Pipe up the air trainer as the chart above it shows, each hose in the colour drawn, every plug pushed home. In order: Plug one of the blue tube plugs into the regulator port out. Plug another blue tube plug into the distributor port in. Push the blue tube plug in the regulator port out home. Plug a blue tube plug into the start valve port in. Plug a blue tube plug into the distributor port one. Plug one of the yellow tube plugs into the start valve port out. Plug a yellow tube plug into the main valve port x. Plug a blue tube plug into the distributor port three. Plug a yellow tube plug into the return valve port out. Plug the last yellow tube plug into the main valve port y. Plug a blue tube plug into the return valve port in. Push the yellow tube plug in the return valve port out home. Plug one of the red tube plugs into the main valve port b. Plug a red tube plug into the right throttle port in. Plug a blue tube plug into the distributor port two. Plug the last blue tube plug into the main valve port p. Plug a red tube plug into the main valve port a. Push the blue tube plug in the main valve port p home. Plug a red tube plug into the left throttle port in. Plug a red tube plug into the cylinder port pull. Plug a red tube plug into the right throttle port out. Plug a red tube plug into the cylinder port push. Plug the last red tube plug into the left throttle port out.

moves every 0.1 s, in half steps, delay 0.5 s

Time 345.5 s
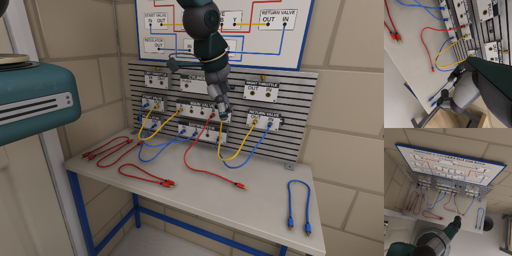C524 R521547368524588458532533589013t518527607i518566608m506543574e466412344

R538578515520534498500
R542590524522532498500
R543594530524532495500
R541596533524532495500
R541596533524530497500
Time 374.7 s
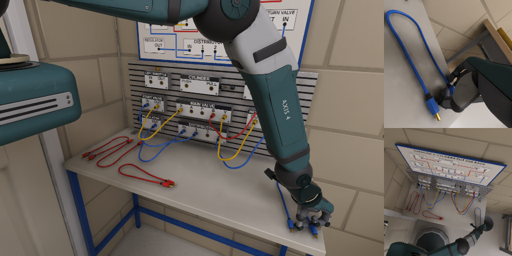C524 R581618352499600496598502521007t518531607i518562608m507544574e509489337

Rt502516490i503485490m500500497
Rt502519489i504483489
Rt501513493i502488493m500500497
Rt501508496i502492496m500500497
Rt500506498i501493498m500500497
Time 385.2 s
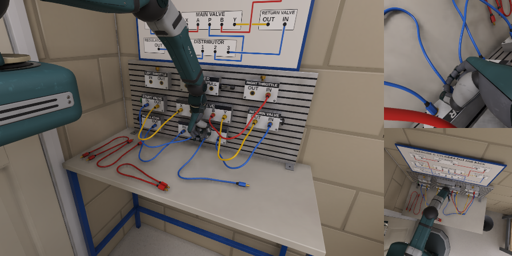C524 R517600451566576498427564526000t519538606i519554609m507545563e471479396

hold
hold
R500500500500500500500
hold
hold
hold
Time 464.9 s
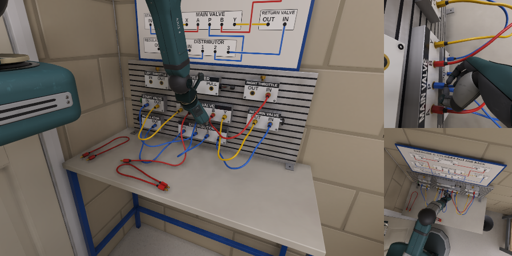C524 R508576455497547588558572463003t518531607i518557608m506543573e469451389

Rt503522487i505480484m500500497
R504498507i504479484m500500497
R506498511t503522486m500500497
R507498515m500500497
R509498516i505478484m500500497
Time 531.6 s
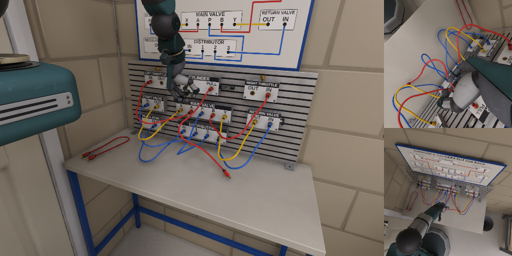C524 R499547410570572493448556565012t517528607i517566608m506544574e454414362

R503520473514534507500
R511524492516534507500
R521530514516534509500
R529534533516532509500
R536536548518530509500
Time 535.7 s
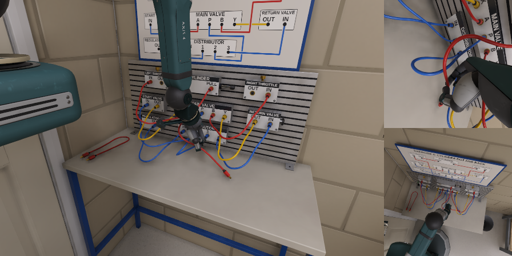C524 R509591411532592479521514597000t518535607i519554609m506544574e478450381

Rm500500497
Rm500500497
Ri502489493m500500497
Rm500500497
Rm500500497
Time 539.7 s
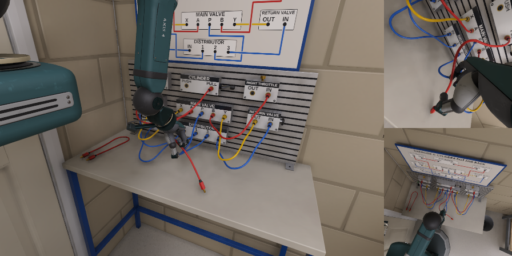C524 R491585399529595489531502595023t517520607i516574607m507543574e474445381

hold
R500500500
hold
Rt500502500i500498500
R500506488505508503500t500503499i500497499m500500499
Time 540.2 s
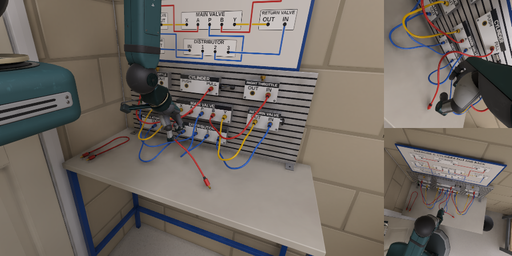C524 R488573400529595489528502596023t517520607i516574607m507543574e468433377

R496514470513520505500t500501500i500499500m499500500
R494520458518528507500t500504499i500497499m500500499
R493522454518530509500t500500501i500500501m500500501
R495522456518530509500t500504500i500496501
R498522460520530508500t500502499i500497499m500500499
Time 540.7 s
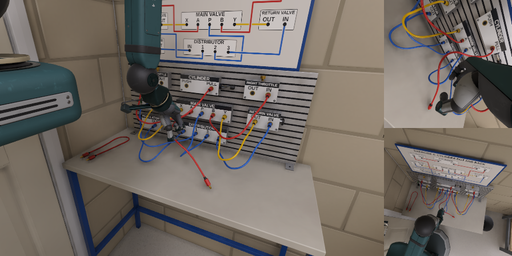C524 R488573400529595490529502596022t517521607i517573607m507543574e468433377

R507522466520530508500t500500499i500499500m500500499
R520522476518530507500t500502499i500497499
R536524489518530507500t501509497i502490496m500500498
R549524500520530506500t500502500i500500501m500500501
R559524509520530506500t501507499i501494499m500500499
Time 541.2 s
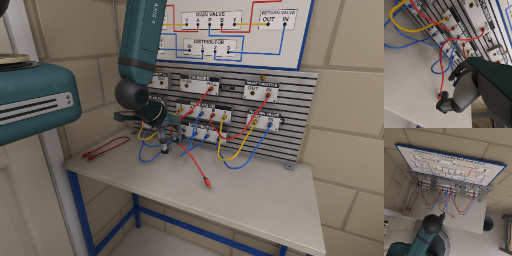C524 R486579389519598500555489583016t517525606i517569608m506543574e478444377

R563524510520530506500t500497502i499504502m500500502
R565524509522530506500
R565524511522528506500i499504501
R560534513520524506500
R549548511517520505500
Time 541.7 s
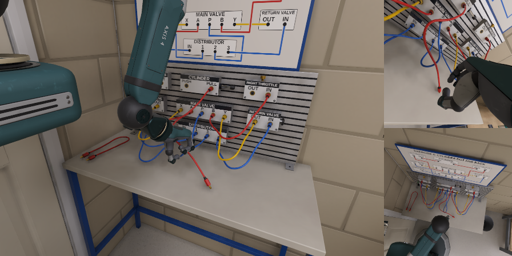C524 R496585387514598512576481562009t517530605i518564607m506543573e486454375

R533560510
R516564509
R505548505502500500500
hold
R500502498500500500500
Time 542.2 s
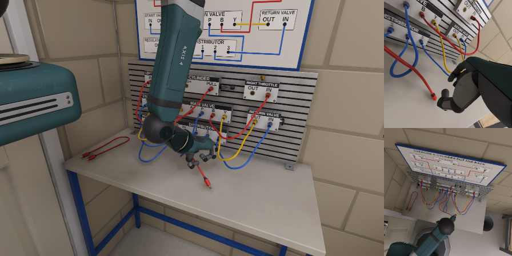C524 R511594391513595527589477539012t517527606i517567607m506543574e493464371

hold
R500500500
R500514502
R503532505
R503540505502500498500
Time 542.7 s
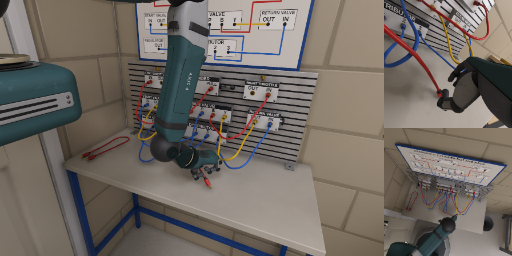C524 R513604392513595529590476537012t517527606i517567607m506543574e494474372

R503534504
R502526502
R504520501
R504512501
hold
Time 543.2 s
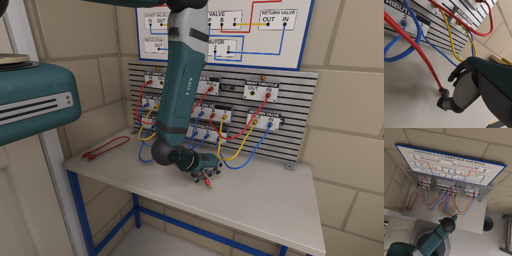C524 R514609393513595529589476538012t517527606i517567607m506543574e495479373

hold
Rt500505500i500496500
hold
Ri500495500
Ri500495500
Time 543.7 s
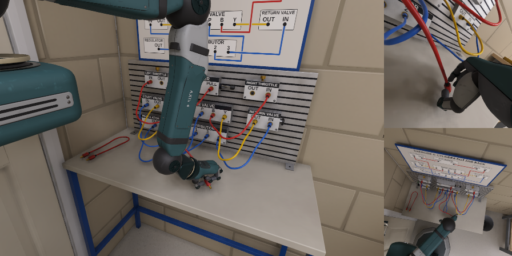C524 R514613394514595529589475537012t517527606i517567607m506543574e495484373

Ri500495500
Rt500501500i500495500
Rt500499499i500499499
Rt501508496i501492495m500500498
Rt502516491i503486490m500500497
Rt503519490i504483489m500500497
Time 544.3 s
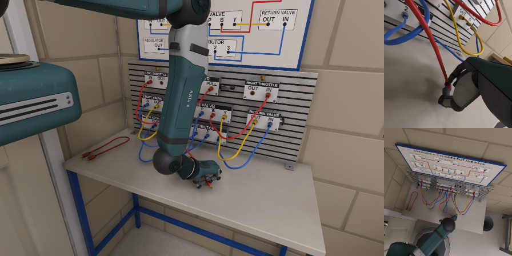C524 R514613394514595529589475537005t517532606i518561608m506543574e495484373

Rm500500497
Rt503518491i503481488m500500497
Ri504481489m500500497
Rt502515493i504483490m500500497
Rt501512494i503486492m500500497
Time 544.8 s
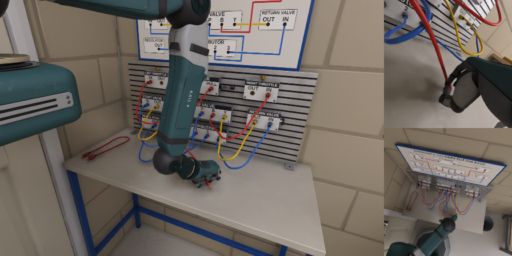C524 R514613394514595529589475537001t518535604i519559607m506543572e495484373

R500494500m500500497
R497472496498498498500m500500497
R496448493493494497500t501513493i503486491m500500497
R494432491485488495500
R492430491478482492500t501514492i503485490m500501498
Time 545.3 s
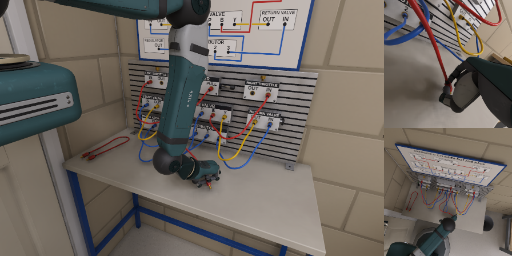C524 R514613394514595529589475537001t518535605i518558608m507544567e495484373

R491442496474476491500t502516491i504483488
R493454497473474489500t502518490i504481487m500501499
R492460500473474489500
R492460500474474491500t501519489i504481487
R492460500474472491500
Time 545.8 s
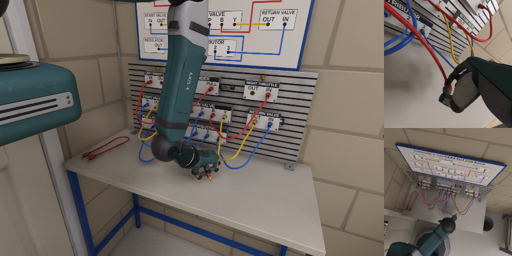C524 R513600392516597521585476547001t518535605i519558608m507544563e494470372

R491460498474472491500
R491462498474472491500
R491462498476472491500
R491462498476472491500
R496462499476470491500
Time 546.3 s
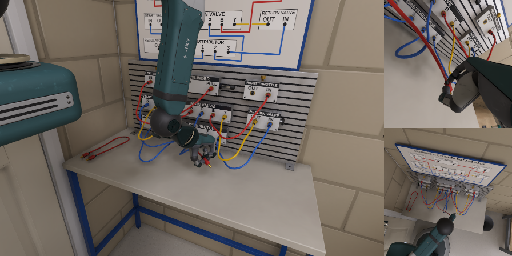C524 R511589390522597502569483571001t519535605i519558607m507545562e489454371

R498462500476470491500
R503460504476470491500
R509460506476470491500
R516460509478470490500
R524458516478470490500
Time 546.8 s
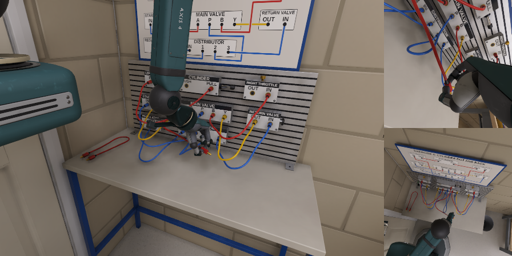C524 R510580389531594488549494587001t519535605i519558607m507545562e484444370

R533456520476470491500
R542456524476470491500
R546456526478470492500
R548456527478470492500
R548456525478470492500
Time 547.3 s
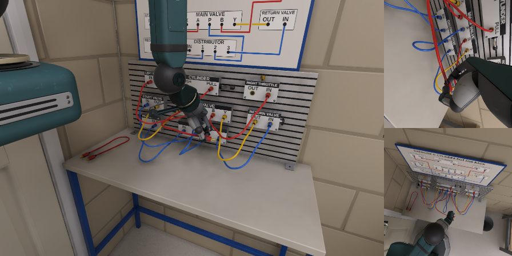C524 R513568391546586478522513597001t519535606i519558607m507545562e476430365

R546456526478470492500
R544460526478468492500
R540468527478468492500
R536476526480468492500
R531484524480468492500
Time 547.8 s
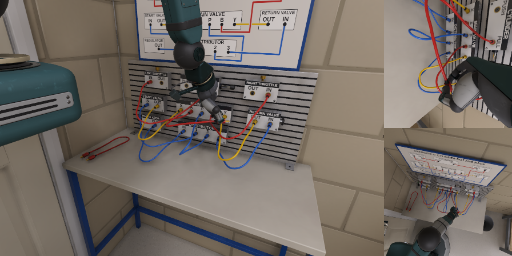C524 R526557397559577475497533594001t519535606i519558607m507545562e472424362

R527488523480468492500
R523492524480466494500
R521496524482466493500
R521500524482466493500
R521500522482466493500
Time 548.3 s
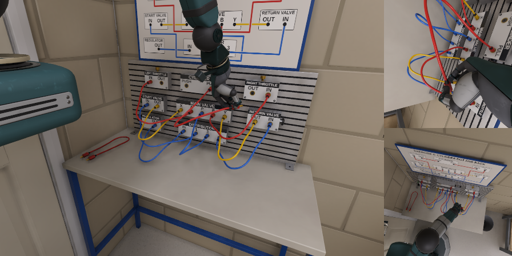C524 R536549404571568480474551582001t519535605i519558607m507545562e471423361

R519498523483466495500
R519498525483466495500
R521498524483466495500
R521500524483466495500
R522500526485464495500
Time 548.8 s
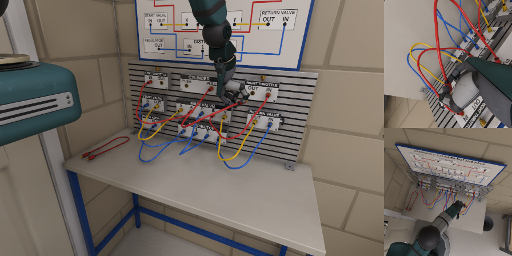C524 R542547410579561491457564563001t519535605i519558607m507545562e472425363

R523500532485466495500
R527498542489474496500
R528498549494484499500
R527500552
R522500547
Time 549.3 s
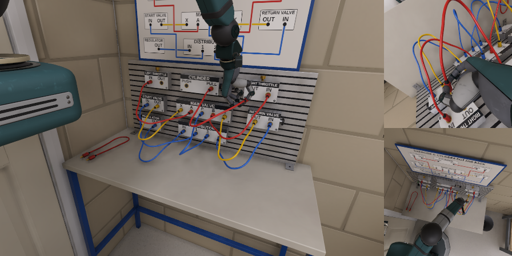C524 R548547418582557509443576533001t519535605i519558607m507545562e475431367

R511500526
R502498508500500500500
R498498500
hold
hold
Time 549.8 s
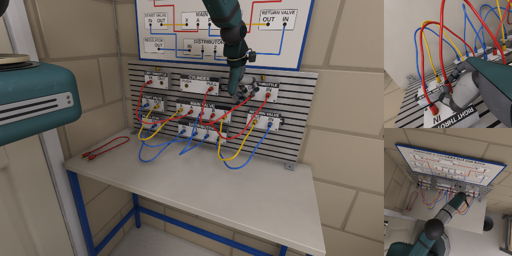C524 R554547430580557516440577521001t519535605i519558607m507545562e478439372

R502502508500490492500
R503502514503482485500
R503502514502484489500
R504500509
R504500509500498498500
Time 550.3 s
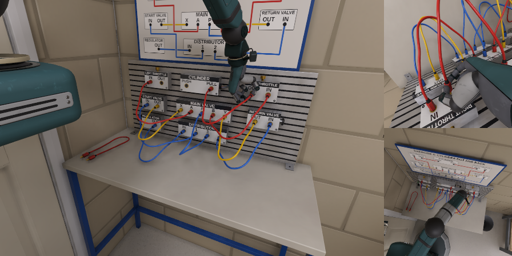C524 R555547431580557516440577521001t519535605i519558607m507545562e478439373

R504500507
R504500507500500500500
R504500507
hold
Rt500518490i504480487
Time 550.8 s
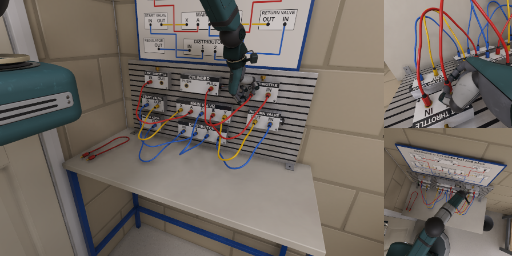C524 R556547435582552525444581516001t519535605i519558607m507545562e478440373

hold
hold
R503496505
R504494509498498500500
R505494513
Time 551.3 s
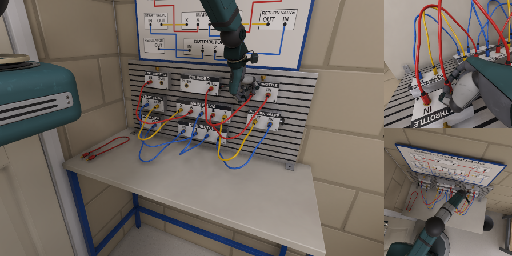C524 R556547436582552525444581517001t519535605i519558607m507545562e478441374

R507496513
R507496513500500500500
R509496516
R512496518
R511496522
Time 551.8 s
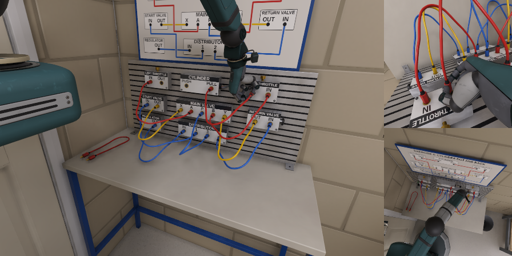C524 R556547437581552525443581515001t519535606i518557608m507545562e479441374

R510496520
R510494520502500500500t500519489i504481488
R510494520
hold
hold
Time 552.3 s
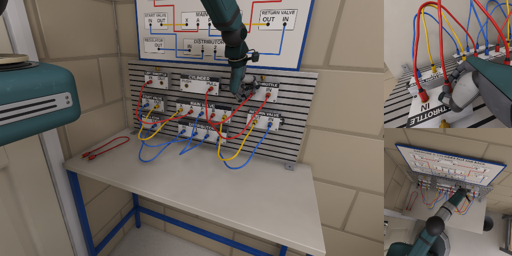C524 R557547438581553525443581515001t520535605i519558608m507545562e479443375

R507496515
R506496509
R503498505
R502498502
R500498498
R501500494500502500500
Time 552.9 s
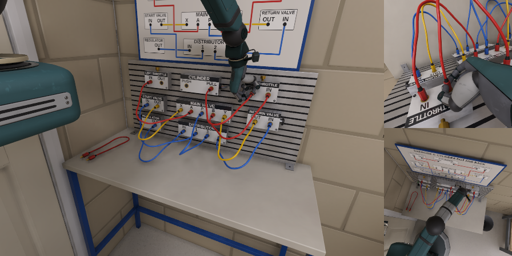C524 R557547439581553525442580515001t522536605i519558608m507545562e479444376

hold
R499500496
hold
R500500498
Rt500515491i503485490
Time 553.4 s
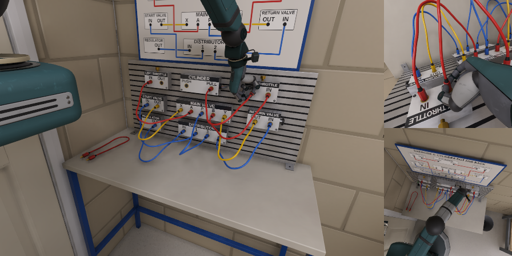C524 R557547438581552526443581515001t521535606i518557608m507545562e479442375

Rt500505497i501494497
R497498496t500499500i500501500
R489492494t500497500i499503500
R477486486t500499500i500500499
R466482470t500498500i500501499
R461484457t499494500i499506499m500500501
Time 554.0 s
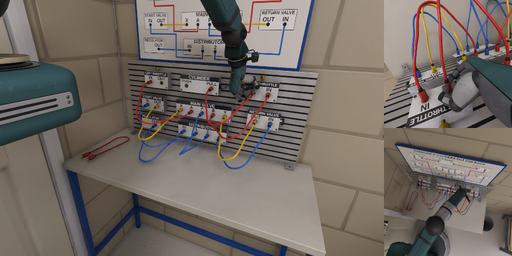C524 R557547438581553525443581515001t520535606i519557608m507545562e479442375

R461486449i499508500m500499506
R463490448500502500500t498496500i499506500
R477494466m500500506
R491498487t498500501m500500506
Rm500500505
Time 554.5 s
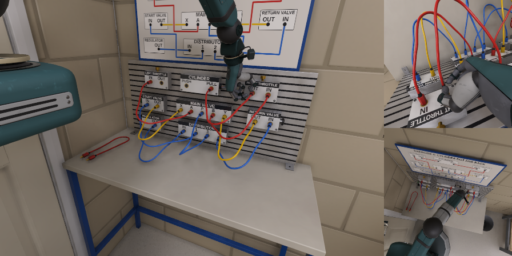C524 R551544432581552525443581516006t520531606i518561608m507545563e475435372

Rm500500504
R493494497500502502500
R464476483505512505500
R431456469510522508500t500499500
R413446460512526510500
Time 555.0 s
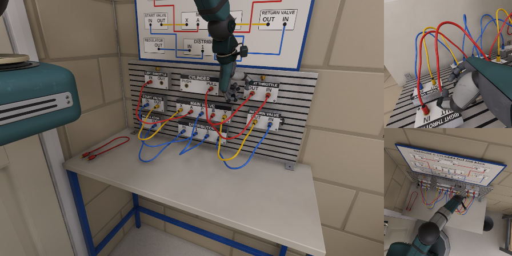C524 R546542425582552524443581516013t518527607i517567608m507544572e472429368

R410444459512528510500i500501500
R413446460513528512500
R413444460513526512500t500499500
R411446461513526512500
R407450463513526514500
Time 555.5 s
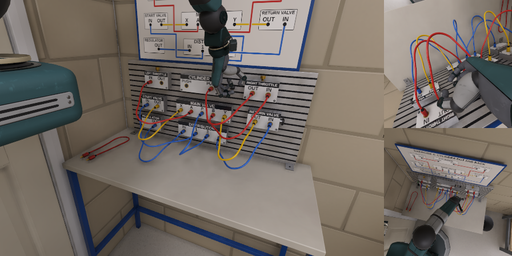C524 R534535420582555517443577528013t517527607i517567608m507544574e464419363

R401468475513526516500
R397490486513524516500
R397518504513520516500
R402540518513516516500
R406556529511512516500
